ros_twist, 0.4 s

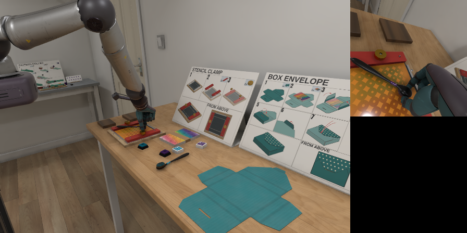R 546 55 27, -5 7 -100, 72 70 1, 5, tips 16 35 123, 15 65 125, 7 45 63, -10 43 55, -22 42 51. Base. Camera 119 -914 419, 50 80 -32, 83 -55 -8

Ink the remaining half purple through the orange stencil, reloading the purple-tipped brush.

twist: {linear: {x: -0.170, y: -0.001, z: 0.001}, angular: {x: 0.00, y: 0.00, z: 0.00}}
gripper: {position: 0.000}
thumb: {thumb_x: 0.000, thumb_y: 0.000, thumb_z: 0.000}
index: {index_x: 0.000, index_y: 0.000, index_z: 0.000}
middle: {middle_x: 0.000, middle_y: 0.000, middle_z: 0.000}
ring: {ring_x: 0.000, ring_y: 0.000, ring_z: 0.000}
little: {little_x: 0.000, little_y: 0.000, little_z: 0.000}
cmd_vel: {linear: {x: 0.000, y: 0.000}, angular: {z: 0.000}}
